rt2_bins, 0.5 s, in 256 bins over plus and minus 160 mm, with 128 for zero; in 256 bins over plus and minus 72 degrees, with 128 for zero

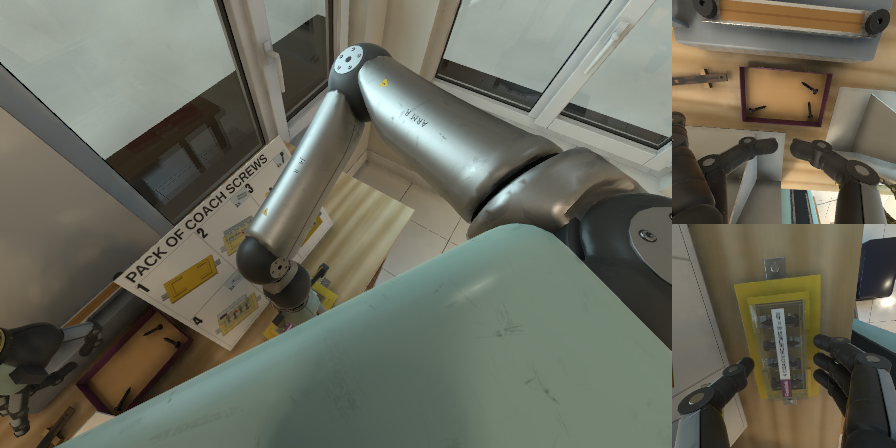R 269 -10 45, 2 1 -100, -88 -47 -3, 68, tips 0 -44 145, 23 41 147, 0 42 147, -23 42 147. L 330 359 179, -1 0 -100, 49 -87 0, 12, tips 0 15 129, 23 -102 129, 0 -14 131, -23 -103 129. Camera 113 -26 709, 44 -22 -87, -44 -90 0

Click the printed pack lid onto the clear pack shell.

0 129 125 174 127 128 129 108 128 129 128 128 129 128 128 128 128 128 128 128 128 128 128 128 128 128 232 128 128 128 128 128 128 128 128 128 128 128 128
